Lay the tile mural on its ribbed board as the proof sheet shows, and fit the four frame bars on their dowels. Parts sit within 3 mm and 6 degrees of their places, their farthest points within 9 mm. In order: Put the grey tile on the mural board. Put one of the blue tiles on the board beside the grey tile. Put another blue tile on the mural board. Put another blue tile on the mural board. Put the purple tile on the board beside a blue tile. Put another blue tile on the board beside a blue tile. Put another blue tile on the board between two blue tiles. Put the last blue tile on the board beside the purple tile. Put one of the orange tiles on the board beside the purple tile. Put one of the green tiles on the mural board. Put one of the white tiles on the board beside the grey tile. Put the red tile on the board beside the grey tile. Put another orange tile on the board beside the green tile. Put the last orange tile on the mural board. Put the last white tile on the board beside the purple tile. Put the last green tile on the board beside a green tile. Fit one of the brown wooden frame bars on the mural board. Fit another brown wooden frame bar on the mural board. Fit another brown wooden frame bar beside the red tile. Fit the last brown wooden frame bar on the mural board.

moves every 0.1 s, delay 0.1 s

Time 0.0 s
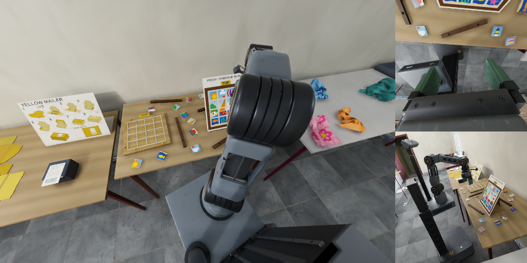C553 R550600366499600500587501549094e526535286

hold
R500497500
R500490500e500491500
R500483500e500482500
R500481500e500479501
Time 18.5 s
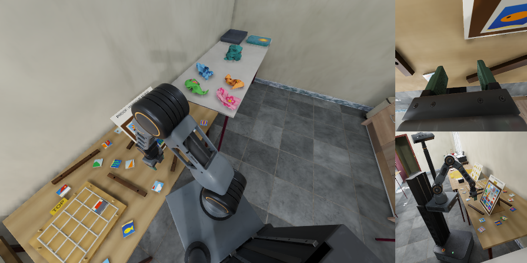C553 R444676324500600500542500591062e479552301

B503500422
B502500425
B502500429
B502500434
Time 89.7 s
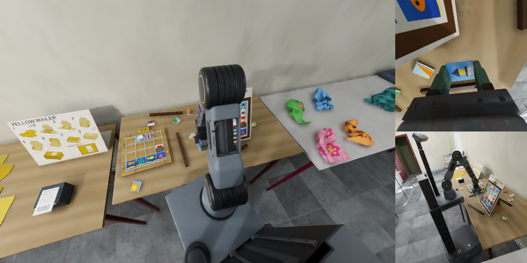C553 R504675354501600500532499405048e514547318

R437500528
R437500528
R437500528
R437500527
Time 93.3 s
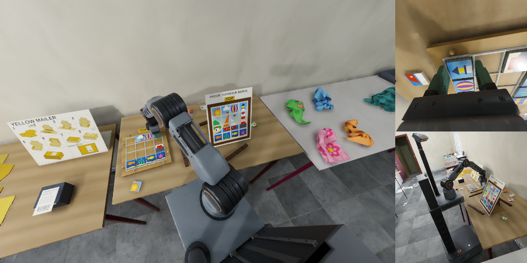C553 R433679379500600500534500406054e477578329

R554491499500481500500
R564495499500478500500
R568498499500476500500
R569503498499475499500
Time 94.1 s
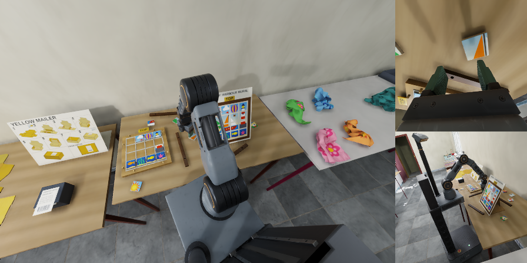C553 R486679379500600500584500446062e503560331

R521506500500492500500
R508503501
hold
hold
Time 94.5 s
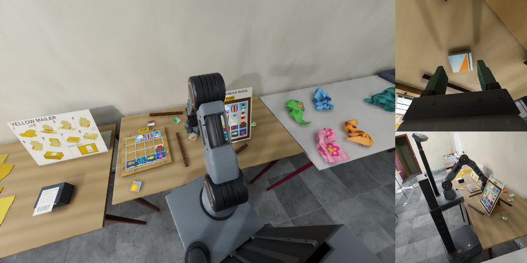C553 R492680379500600500588501452062e506560332

R500500500
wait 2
R499508500500501500500
R499515499
R499516500
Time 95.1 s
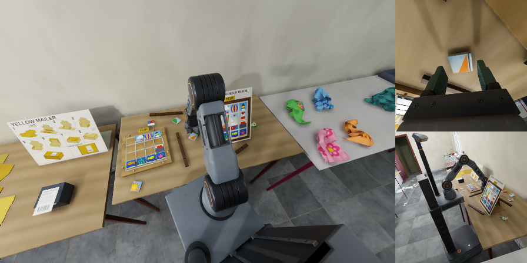C553 R492682379500600500588500452062e506561333

R500513500500500500481
R500508500
R500504500
hold
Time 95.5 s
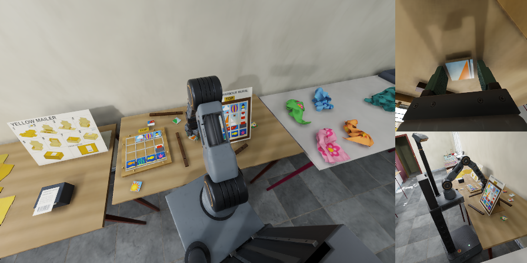C553 R492687379500600500587500451059e505565336

hold
hold
hold
R498494499
R493486498500499500500
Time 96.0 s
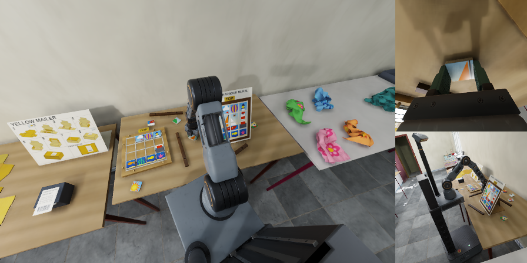C553 R492687379500600500587500451048e505564336

R478478495500494500500
R462475491500489500500
R446477487500485500500
R436483484500482500500
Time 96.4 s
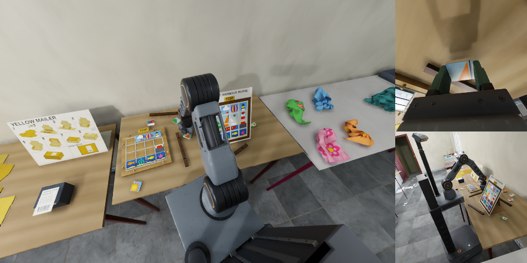C553 R480678376500600500592500461048e502560331

R431491483500480500500
R430497482499480500500
R430500482499480500500
R429501483500480501500
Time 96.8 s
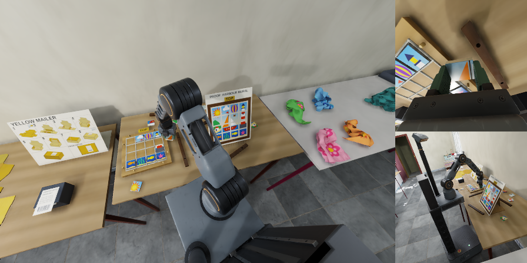C553 R448675367501600500600499493048e485562323

R429502483500480501500
R431503483500480500500
R435505484500481500500
R443507486500484501500
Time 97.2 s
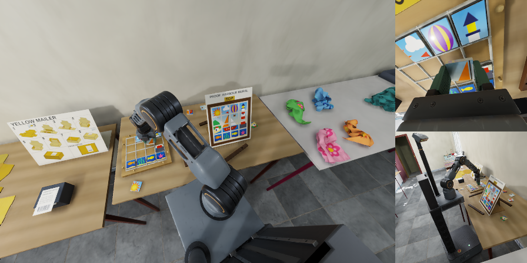C553 R422676360501600500598499518048e474569319

R461507490500489501500
R479505495500494501500
R492502499
R498501500500499500500
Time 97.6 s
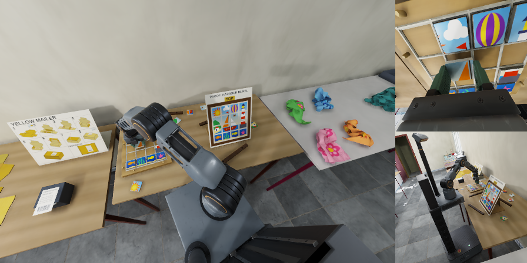C553 R408678356500600500595500532048e465578317

hold
hold
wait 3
R500504501500501500500
R500509502
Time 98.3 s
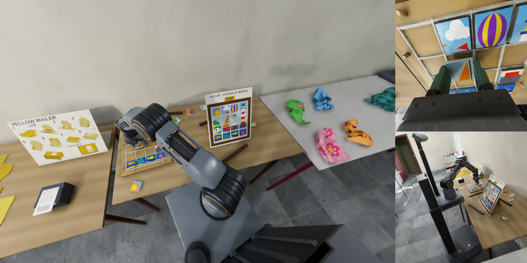C553 R407678356500600500595500532048e465579317

R500511502500501500500
R501510501
R501506500
R500503500500500500510
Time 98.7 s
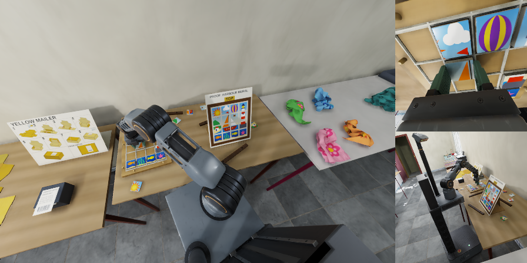C553 R408682357500600500595500531048e464582318

R500501500500500500506
hold
R500501500
hold
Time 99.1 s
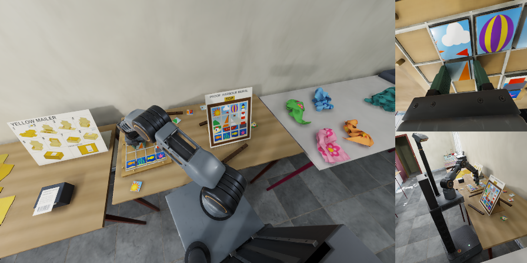C553 R408683357500600500595500531049e464582318

hold
hold
hold
R500496500
R502492500
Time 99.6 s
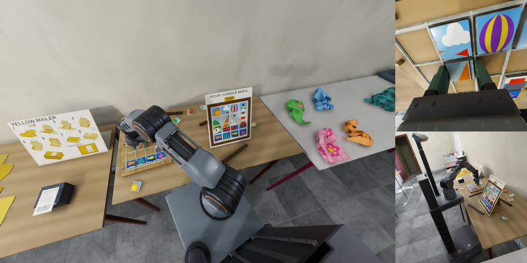C553 R408683357500600500595500531054e464582318

R509487499
R519483498500500500508
R537481496500499500500
R553482494
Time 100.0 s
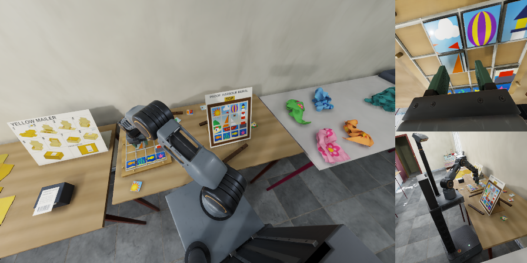C553 R413677356500600500595500531054e467576317

R564486493499499500500
R567490493
R569492493500499499500
R569492493500499499500
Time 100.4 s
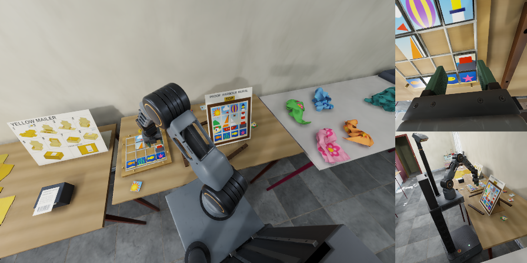C553 R440671354499600500595501533062e480560315

R570493494500499500500
R569494494500499500500
R570495495500499499500
R570495495499498499500
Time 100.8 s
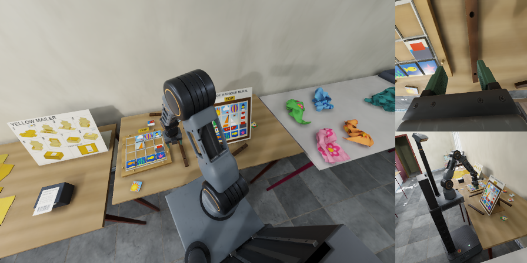C553 R473668351499600500594501534062e499547312

R570496496
R570497497500499499500
R570498498500499499500
R570498499500499499500
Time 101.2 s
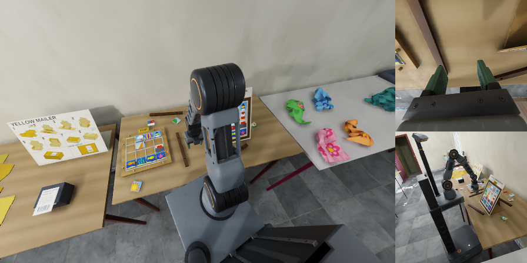C553 R498667350499600500593501536062e510543310

R570498501500499499500
R570499502500499499500
R570500503500499499500
R571501505500499499500
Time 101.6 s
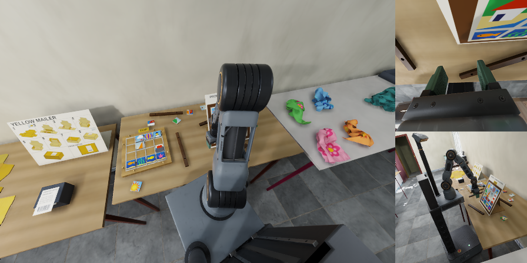C553 R527666351499600500593501538062e524542309

R571502508500498499500
R570503511
R570503513
R570503516499499499500
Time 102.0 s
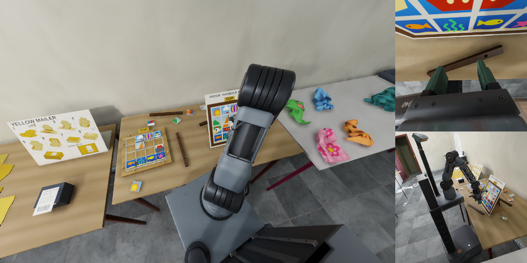C553 R556667355499600500592501539062e537544312

R569504518
R568505521500499499500
R566505525
R564505530500499499500
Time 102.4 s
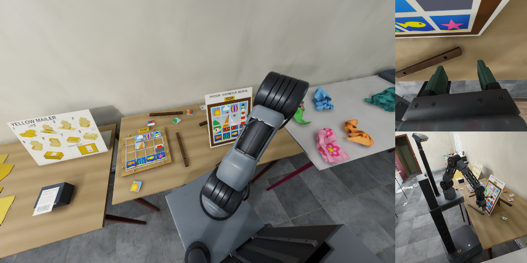C553 R588669365499600500591501541062e555555319

R558507538500499499500
R550509546500499499500
R530512557500499499500
R509515564
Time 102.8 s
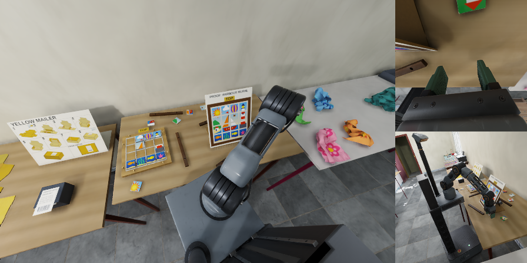C553 R607673384499600499591501542062e565573330

R491517562501499499500
R483517553
R485514537
R491510522
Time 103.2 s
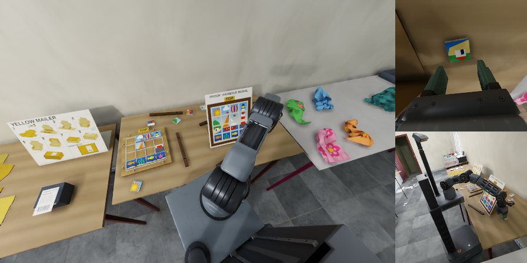C553 R603679404500600500590500543062e563587339

R496505509500499500500
hold
R500500501
hold
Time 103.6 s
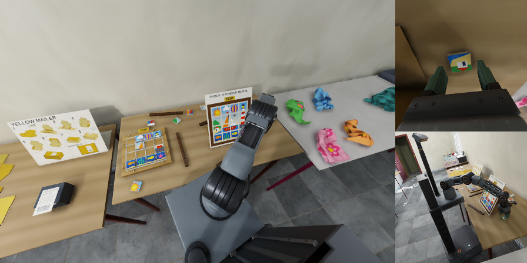C553 R601680407500600500590500544062e562593342

hold
hold
R499507499500502500500
R499515498500503500500
R499518498
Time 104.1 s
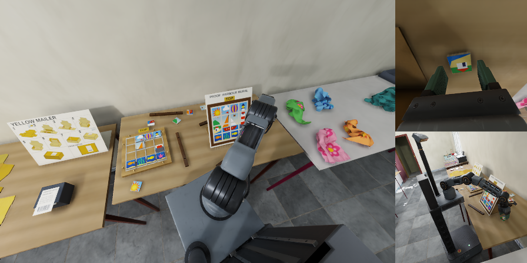C553 R601682407500600500591500542062e562594342

R500514499500501500481
R500508500
hold
R500501501
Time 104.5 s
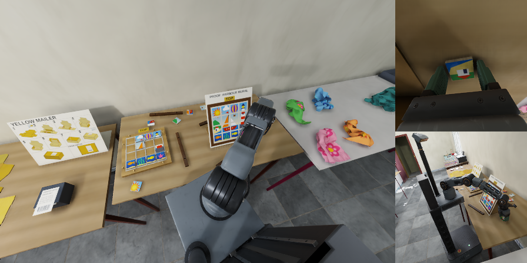C553 R601688407500600499591500541057e563597342

hold
hold
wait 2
R501493498501499500500
R502485493501498500500
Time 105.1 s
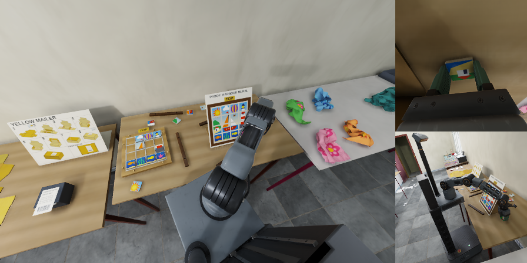C553 R601688407500600499591500541048e563596342

R507475480500494500500
R511469464499488500500
R513468449500482500500
R510473438500477500500
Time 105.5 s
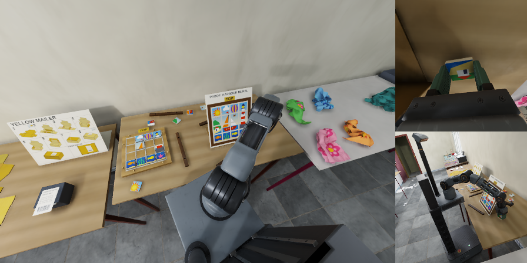C553 R604678399500600500587500550048e564585337

R494481436499474500500
R475487441499473500500
R455491452499473501500
R443493462499475501500
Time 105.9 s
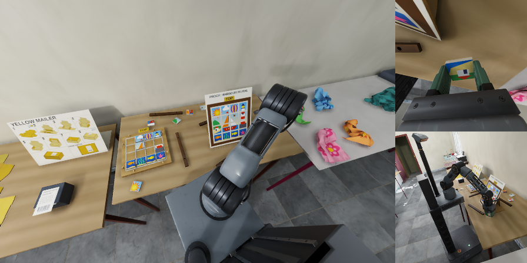C553 R600669371501600501560499580048e559559321

R436495472499476500500
R433496478499477500500
R432496482499478501500
R431496484499478501500
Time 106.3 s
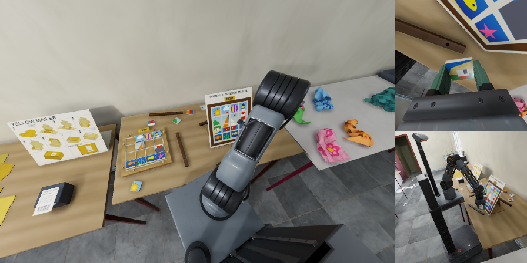C553 R574667358501600500529500596048e545548314

R430497486500476501500
R430497488500475501500
R430498489500475501500
R430498490500474501500
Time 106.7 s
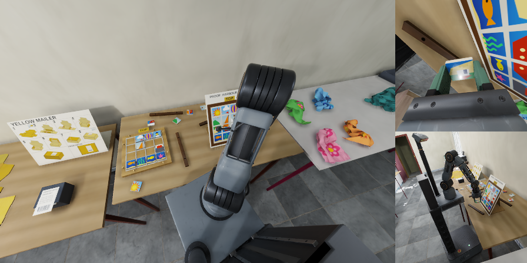C553 R545665352501600500495500600048e531542309

R429499491500474501500
R429500493500474501500
R429500494499474501500
R429501494499474501500
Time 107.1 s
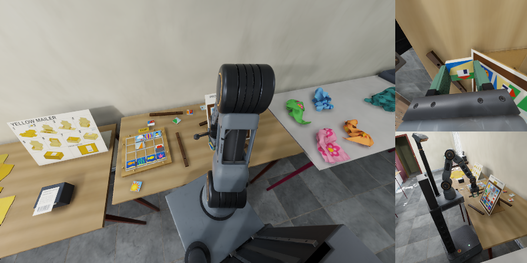C553 R519665348501600501463500593048e521540306

R429502494500474501500
R428503495500474501500
R428503495500474501500
R428503495500474501500
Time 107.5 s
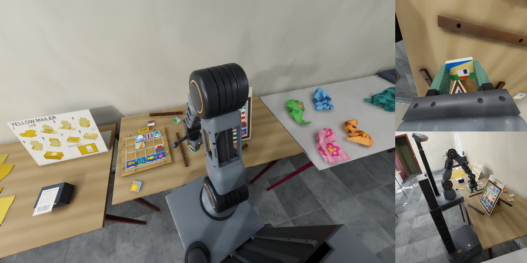C553 R490665345501600500431500572048e509542307

R428504495500474501500
R428505495499475500500
R428506496499475500500
R428506496500475501500
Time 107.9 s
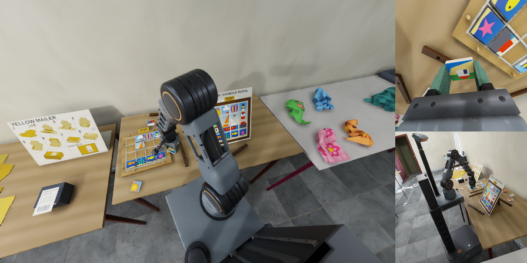C553 R461667342501600500409501542048e494547308

R428507496500475501500
R428508495500476501500
R428510496500476500500
R430512496500476500500
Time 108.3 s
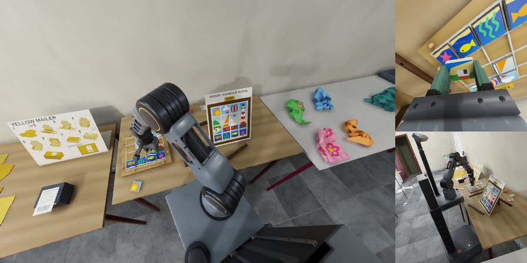C553 R431670340500600500400500507048e478557308

R434514496500477501500
R442515496500480501500
R459512497500486501500
R477508498500492501500
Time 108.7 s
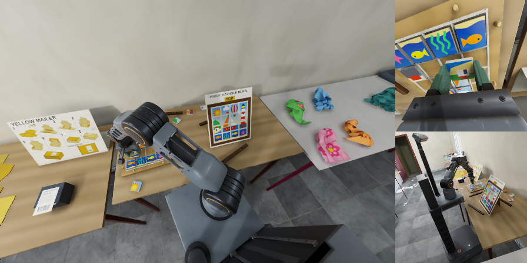C553 R405676338501600500403501475048e464572308

R490504499
hold
R499500500
hold
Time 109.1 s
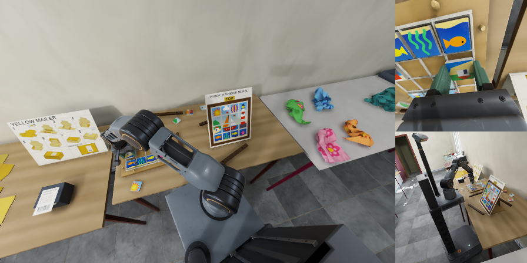C553 R399678338500600500405500468048e460577308

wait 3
R500504500
R501509500500501500500
R501511500
R500510500
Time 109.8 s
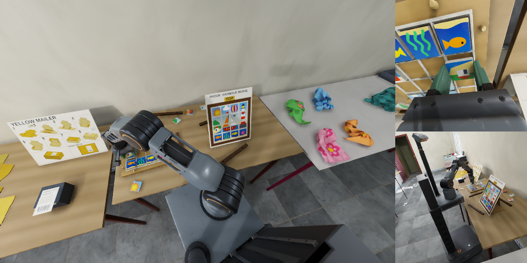C553 R399680338500600500405500468048e460578308

R500506500
R500503500500500500510
R500501500500500500506
hold
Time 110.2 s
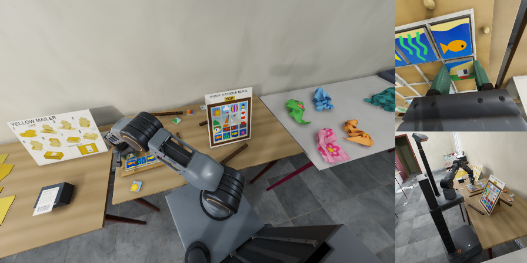C553 R399683338500600500405500469048e459580309

hold
hold
hold
hold
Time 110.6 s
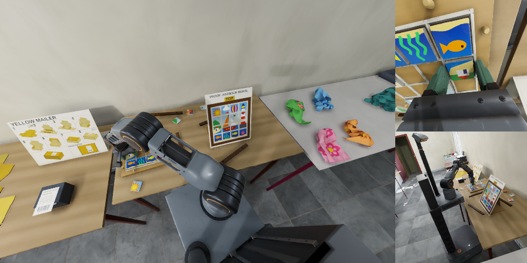C553 R399683338500600500405500469058e459580309

hold
hold
R502496501
R504492504
R512488513500499500500
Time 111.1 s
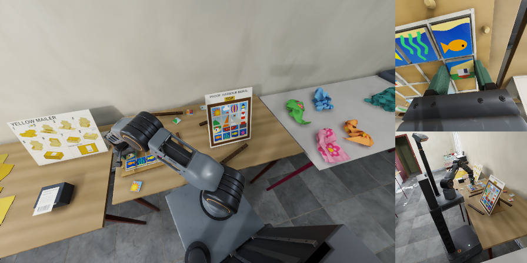C553 R399682338500600500405500469054e459580309

R520486522500498499508
R529487532500496499500
R534490538500496500500
R534495539500496500500
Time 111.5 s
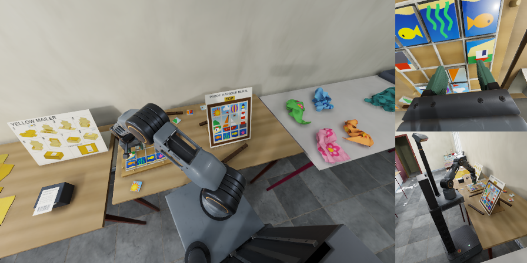C553 R408677349500600500406500465062e464575312

R530498534500496500500
R521500523
R511500512
R504500505
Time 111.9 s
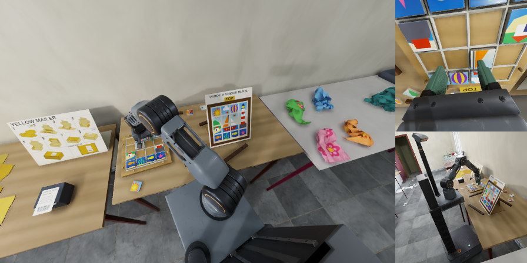C553 R419676361500600500408500461062e471573319

hold
hold
hold
B504500499
B515500495
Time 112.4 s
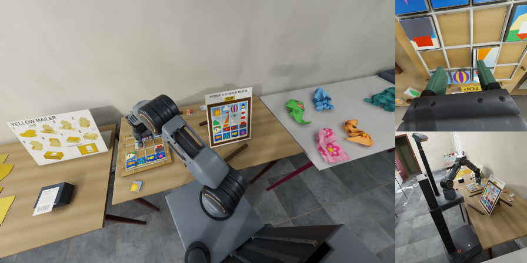C553 R419676362500600500408500461062e471573320

B530500490
B543499484
B552499481
B557499481
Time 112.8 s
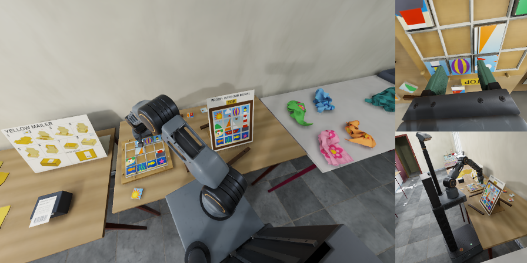C553 R419676362500600500408500461062e471573320

B557499483
B551499483
B540499486
B525500492
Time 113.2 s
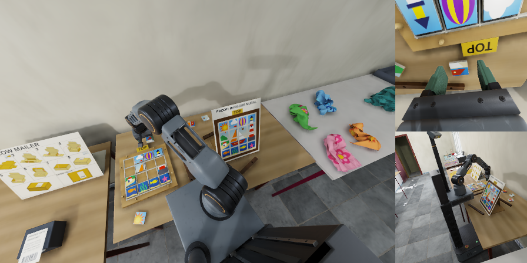C553 R420676362500600500408500461062e472573319

B510500498
hold
hold
hold
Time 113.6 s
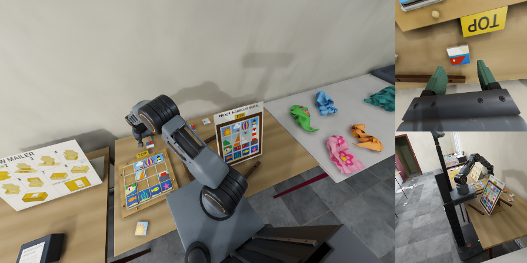C553 R419676362500600500408500461062e471573320

hold
hold
R501504500
R502509501
